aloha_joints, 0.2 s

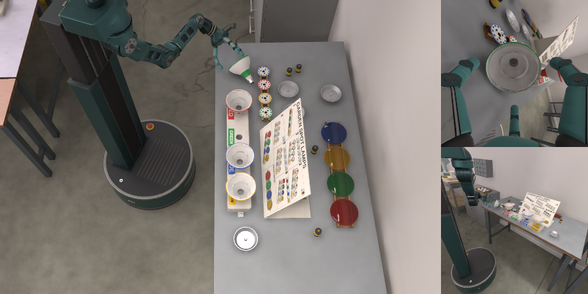R joints -76 28 68 -49 -73 151, 391 391 72, 79 -47 -38, -28 -84 46, 135, tips 0 -76 153, 66 38 152, -65 38 152. Torso joints 652. Base. Camera 876 -910 1741, -19 43 -88, 93 36 -3
[-1.330, 0.483, 1.193, -0.855, -1.268, 2.636, 0.91, 0.000, -0.076, 0.153, 0.066, 0.038, 0.152, -0.065, 0.038, 0.152, 0.652, 0.000, 0.000, 0.000]

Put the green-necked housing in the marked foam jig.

[-1.286, 0.493, 1.147, -0.853, -1.219, 2.644, 0.91, 0.000, -0.075, 0.153, 0.066, 0.038, 0.153, -0.065, 0.038, 0.152, 0.652, 0.000, 0.000, 0.000]
